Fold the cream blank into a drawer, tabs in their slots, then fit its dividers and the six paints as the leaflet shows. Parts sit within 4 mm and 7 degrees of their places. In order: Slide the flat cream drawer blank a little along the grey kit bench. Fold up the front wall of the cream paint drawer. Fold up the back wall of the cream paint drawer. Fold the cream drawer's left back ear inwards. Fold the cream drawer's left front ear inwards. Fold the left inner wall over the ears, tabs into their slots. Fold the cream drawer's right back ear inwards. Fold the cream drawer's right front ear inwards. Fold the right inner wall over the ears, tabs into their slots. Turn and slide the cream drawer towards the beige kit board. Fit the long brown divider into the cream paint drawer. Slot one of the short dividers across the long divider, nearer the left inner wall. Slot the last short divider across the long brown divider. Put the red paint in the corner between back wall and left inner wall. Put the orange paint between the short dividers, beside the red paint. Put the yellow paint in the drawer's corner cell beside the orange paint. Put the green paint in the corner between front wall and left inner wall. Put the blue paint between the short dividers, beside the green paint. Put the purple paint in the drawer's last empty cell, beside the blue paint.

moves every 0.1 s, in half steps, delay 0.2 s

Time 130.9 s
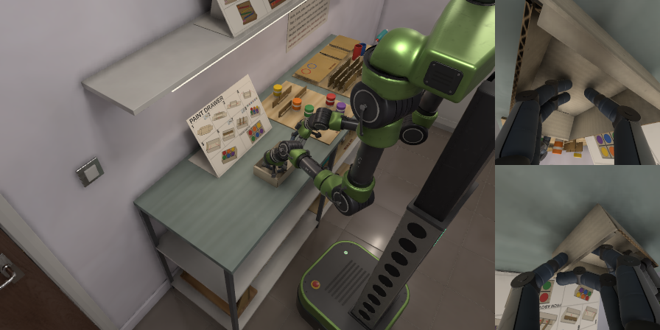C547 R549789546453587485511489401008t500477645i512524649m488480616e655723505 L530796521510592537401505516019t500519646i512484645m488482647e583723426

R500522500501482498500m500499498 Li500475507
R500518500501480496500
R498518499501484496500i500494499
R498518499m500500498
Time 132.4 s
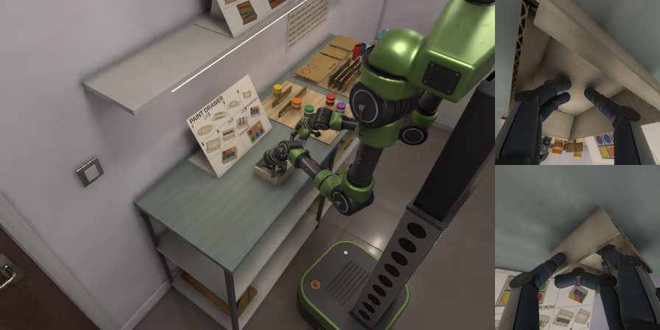C547 R550789545455588484519491402012t500474646i512527650m488479612e656723505 L529796521511593536401505516019t500519646i512483645m488482647e583723426

Rm500500498 Lt500501500
hold
R495498502500498500500t500505499i499495499m500500498
R494502500502512501500
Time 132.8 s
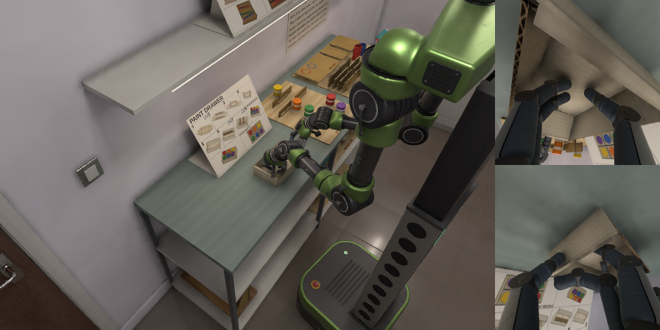C547 R550788545456588483521491403014t500472647i512527650m488479609e656723505 L529796521511593536401505516019t500519645i512483645m488482647e583723426

R492506497504526501500 Li500478507
R491512497508532501500
R491516497510526502500
R496516501506504500500m500500498
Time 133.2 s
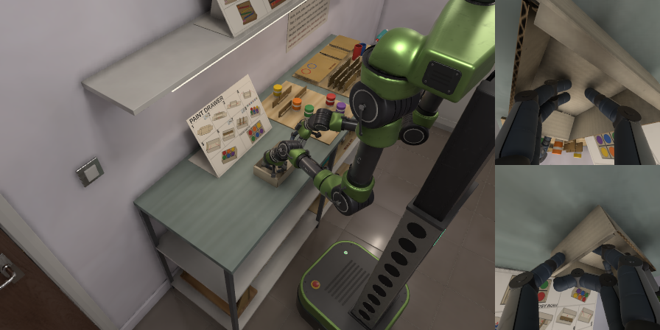C547 R549788545454588488512493401013t500473647i512527650m488479608e656723505 L529796521511593536401505516019t500519645i512483645m488482647e583723426

R501514503503482499500
R505510504501464498500t500503500i500498500
R507508505500460500500 Li500478508
R507506505500458500500t500502500i501497499 Lt500499500
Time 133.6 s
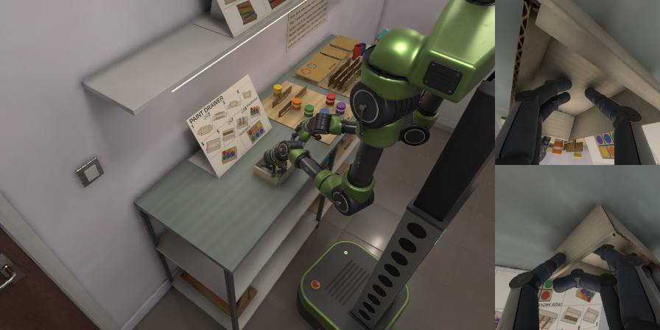C547 R549789545453588492510497401011t500474646i512525650m488479607e656723505 L529796521510593536401505516020t500520645i512483645m488482647e583723426

R507506505498462499500i500497499
R505506504501472498500
R503506503501480498500t500503500
Ri499492498
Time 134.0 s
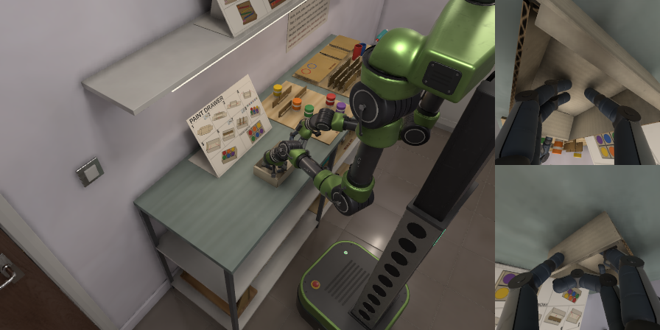C547 R550789545455588483529496404017t500471647i512531651m488479606e657723505 L530796521511592536401505516019t500519645i512483645m488482647e583723426

Ri499491498
Ri499494499
R502508501503488497500t500504499i499494498
R499506497507502498500t500503499i499493498
R496506494509516499500 Li500479507
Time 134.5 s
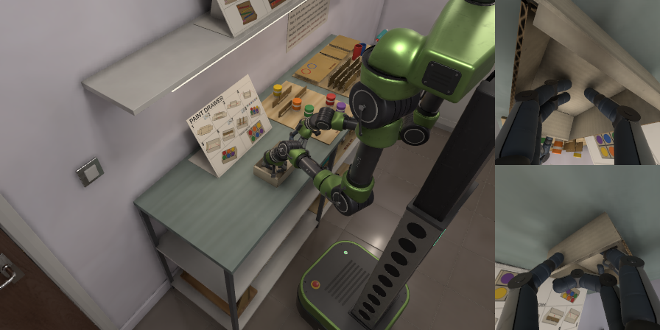C547 R550789545455588482530496405017t500471647i512531651m488479606e657723505 L529796521511592537401505516019t500519645i512483645m488482647e583723426

R493508491515528501500
R490512492518532502500i500495499
R489516494520530503500i500498499
R490516498521524501500i500499500
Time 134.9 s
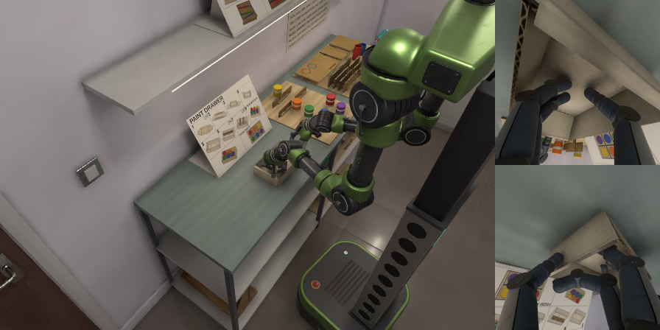C547 R550789545454588490520500402016t500470646i512529650m488479606e658723504 L529796521511593536401505516019t500519645i512483645m488482647e583723426

R496514501515504501500
R501510504508484501500t500502500i501500500
R504510506502468501500i501499500
R506508507500462500500
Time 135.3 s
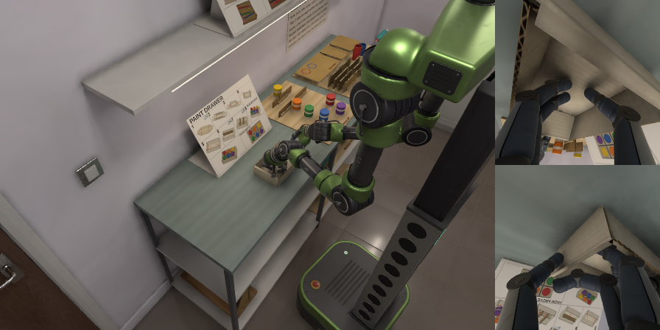C547 R549790544452588508505511401016t500470646i512528649m488479606e657723504 L530796521511592537401505516018t500519645i512484645m488482647e583723426

R508508507499460497500i500497500
R511508506501460496500t500502500
R512508507501460496500i499495499
R511506506503464497500i499495498
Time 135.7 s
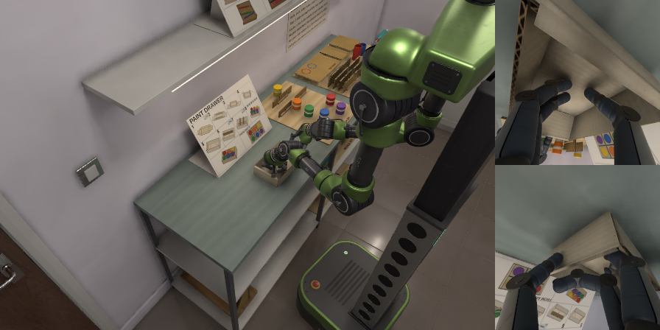C547 R549790545451587499522512403018t500470646i512531650m488479606e660723503 L530796521511592537401505516019t500519645i512483645m488482647e583723426

R509506505503472499500t500503500i499497499
R506506502t500505500i499497499
Li500482507
Li500484507
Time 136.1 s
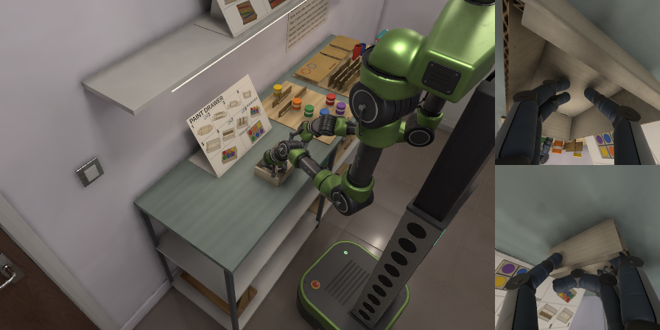C547 R550790546452587493535511407018t500468646i512529650m488479606e661723503 L529796521511592537401505516020t500519645i512480645m488482647e582723426

Li500485507
Li500486507
R505508498495488496500 Li500486507
R503512499488492493500 Li500487507
R503514499481494493500 Li500487507
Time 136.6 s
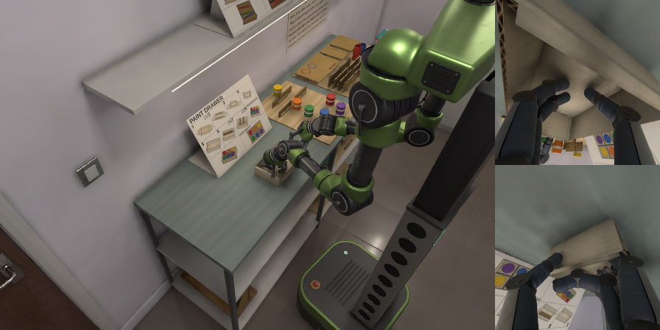C547 R550790546452587493535512407018t500469647i512529650m488479606e661723503 L529796521511592537401506516020t500519645i512480646m488482647e582723426

R502518501477496492500 Li500487507
R500520500479496492500 Li500487507
R500522500482496491500
R500520500486496493500t500504500i500498500
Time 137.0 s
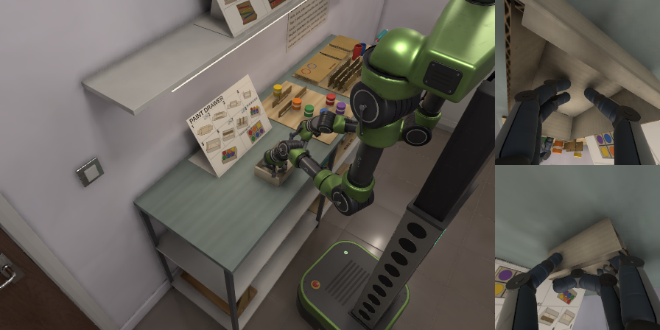C547 R550791546455588484534500406018t500468647i512529650m488479606e658723504 L530795521511592537401506516019t500519645i512482646m488482647e583723426

R500522500488494493500m500500501
R500522500489494494500
hold
Li500485507
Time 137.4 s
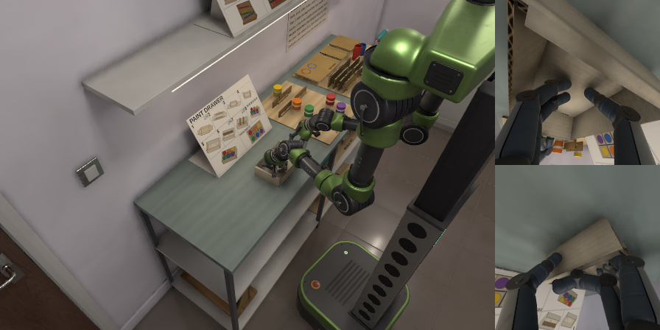C547 R550791545456588480534495406019t500468647i512530650m488479605e656723505 L530795521511592537401505516019t500519645i512483646m488482647e583723426

hold
Li500484507
hold
R499524502 Li500484506
R499530502493496495500
R499534502 Li500483506
R500536500m500501502
hold
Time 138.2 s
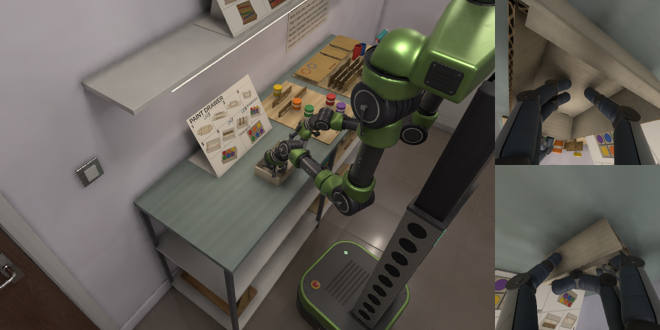C547 R550792545457588479534494406019t500468647i512530650m488478604e655723506 L530795521511592537401505516019t500519645i512483646m488482647e582723426

R500534500m500502504
R500534500495494496500m500503504 Li500482506
Rt500503500i500498500
hold
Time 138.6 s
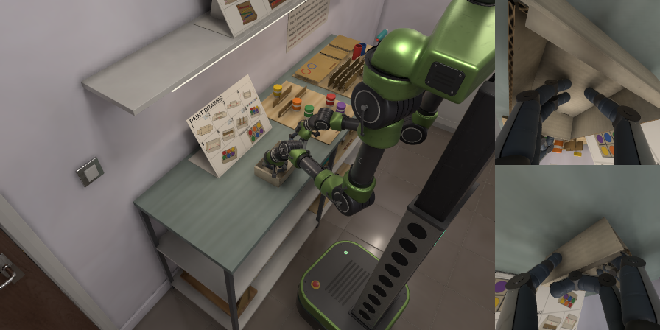C547 R550792546457588478533492406019t500468647i512531650m488478601e655723506 L530795521511592537401505516019t500519645i512483646m488482647e582723426

hold
R500516500498496495500
R499500502500498494500 Li500482506
R497492501507496486500
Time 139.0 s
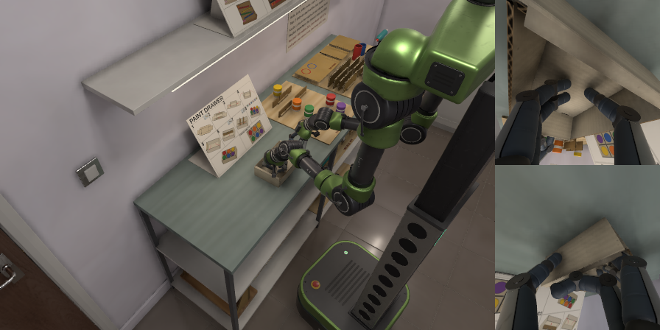C547 R550792546458588477534492406021t500468647i512532650m488479600e654723506 L530795521511592537401505516019t500519645i512482646m488482647e582723426

R496486499512496479500m500501502
R494488498517496472500m500501503
R494492500519500473500i500499500
R494502500514500480500m500499501
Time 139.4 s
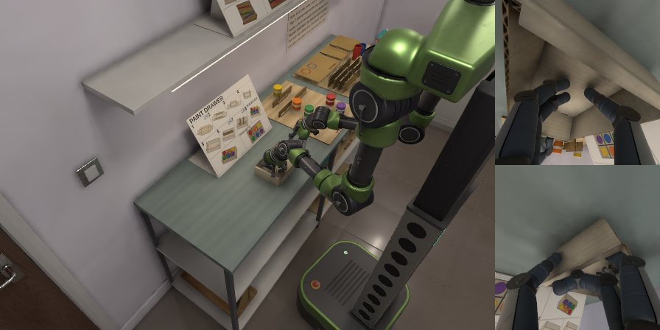C547 R550791545468593483533494406020t500468647i512531650m488480603e652723507 L530795521511592536401506516020t500519645i512481646m488482647e583723426

R496510501m500499501 Li500484506
R497516501t500502500m500499501
R497520501
R497522501
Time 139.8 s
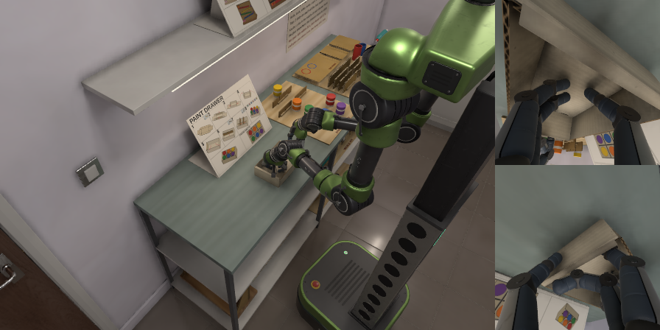C547 R550791545476597489533497405020t500468647i512531650m488479605e649722507 L530795521511592537401506516020t500519645i512481646m488482647e582723426

R497520501 Li500484506
R499520502m500500502
Ri500498500
Rm500501502
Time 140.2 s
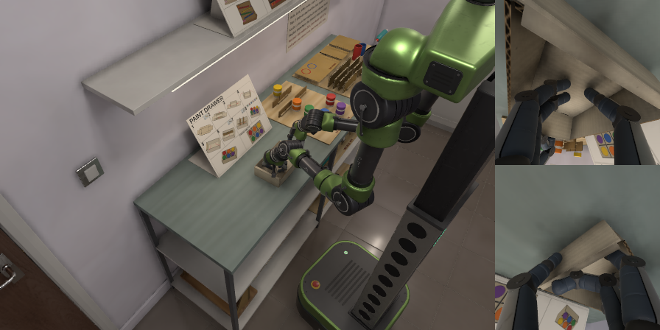C547 R550792545476596489533498405020t500468647i512531650m488479604e648722507 L530795521511592537401505516020t500519645i512482646m488482647e582723426

Rm500501503
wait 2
R501514504497492497500
R501512504498486495500
R502512505501482492500
R502512505501482492500m500500502
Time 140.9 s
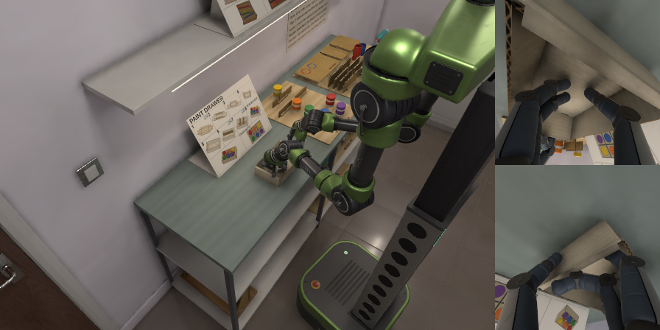C547 R550792545476597489534498406020t500468647i512531650m488479604e648722507 L530795521511592537401505516020t500519645i512482646m488482647e582723426

R502516505501484492500t500502500
R503522503
R503526503i499495499
R503528503499492496500i499495499
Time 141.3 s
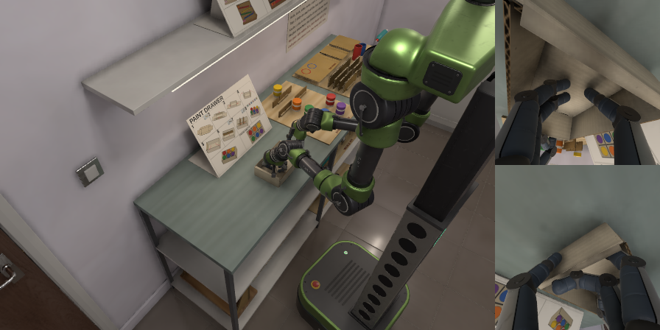C547 R550792546480597489540498408021t500467647i512533651m488479604e648722508 L530795521511592537401506516020t500519645i512481646m488482647e582723426

R503530503t500501500i500497500 Li500484506
hold
hold
hold
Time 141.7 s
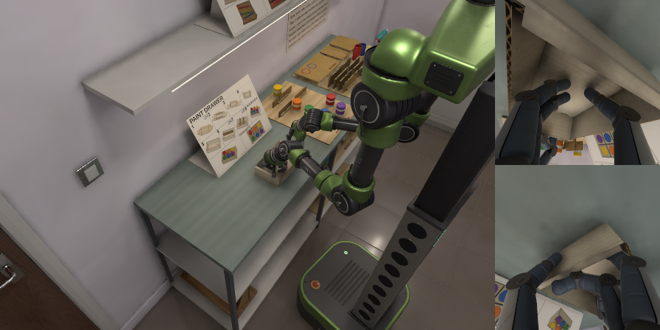C547 R550792546480597490540498408021t500467647i512533651m488479604e647722508 L530795521511592537401505516019t500519645i512482646m488482647e582723426

R503532503496492492500
R503536503495492490500
R502540505493494489500
R502542505493494489500
R503542503m500500501
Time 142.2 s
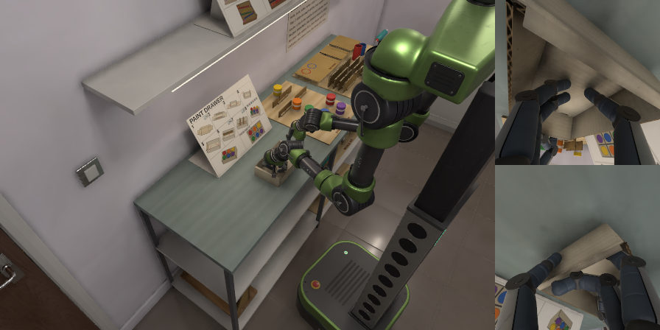C547 R550792545482598489540497408022t500467647i512533651m488479603e646722508 L530795521511592537401505516019t500519645i512482646m488482647e582723426

hold
Rm500499500
Rt500501500i500498500m500499500
hold
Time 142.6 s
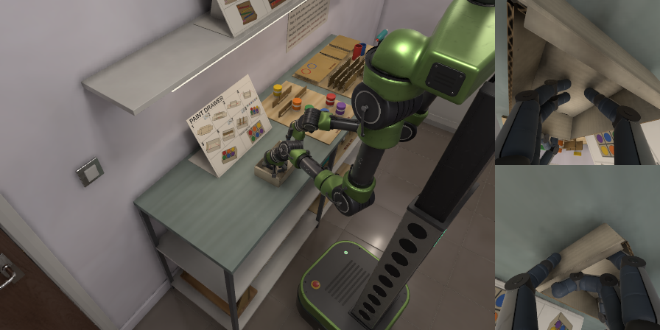C547 R550793545484598489540496408023t500466647i512533651m488480600e644721509 L530795521511592537401505516019t500519645i512482646m488482647e582723426

R504536506495496496500m500499500
R502522507498500499500
R498508506502506501500
R496498505512508502500
